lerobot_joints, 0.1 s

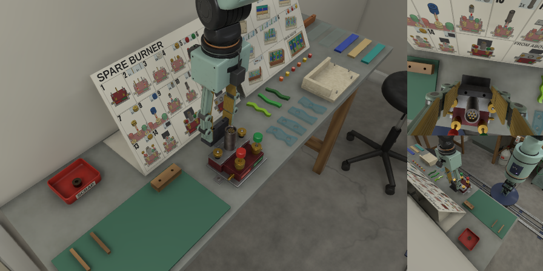R joints 15 43 96 0 41 -16, 818 -218 104, 0 0 -100, 1 -100 0, 75. Torso joints 147. Camera 408 293 753, 46 -51 -73, -74 -67 0
{"j1.pos": 15.4, "j2.pos": 43.1, "j3.pos": 96.1, "j4.pos": -0.2, "j5.pos": 40.8, "j6.pos": -15.7, "grip.pos": 42, "t1.pos": 146.6}

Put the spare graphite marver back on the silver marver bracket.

{"j1.pos": 15.4, "j2.pos": 43.2, "j3.pos": 96.1, "j4.pos": -0.2, "j5.pos": 40.8, "j6.pos": -15.7, "grip.pos": 53, "t1.pos": 146.6}
